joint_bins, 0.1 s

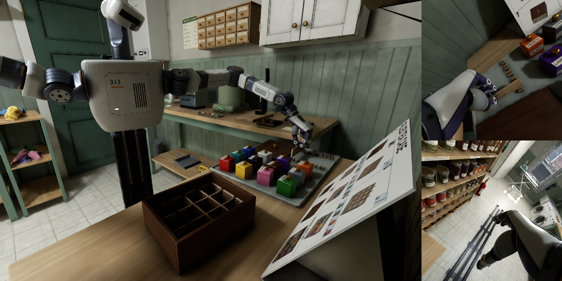R joints 146 64 -117 115 -97 114 -79, 445 -392 355, 0 0 -100, 42 -91 0, 96, tips 15 -12 123, 21 106 124, 4 106 125, -13 107 122, -28 104 102. L joints 55 98 -74 90 88 -34 12, 452 642 61, 0 0 -100, -96 -26 0, 1, tips 15 -38 125, 24 -54 126, 7 -54 126, -10 -40 60, -21 -39 54. Torso joints 660. Base. Camera 970 -127 376, -82 48 -32, 51 86 -1

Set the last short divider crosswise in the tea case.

128 128 128 128 128 128 128 255 128 128 128 128 128 128 128 128 128 128 128 128 128 128 128 143 129 128 131 129 114 124 0 128 128 128 128 128 128 128 128 128 128 128 128 128 128 128 129 128 128 128
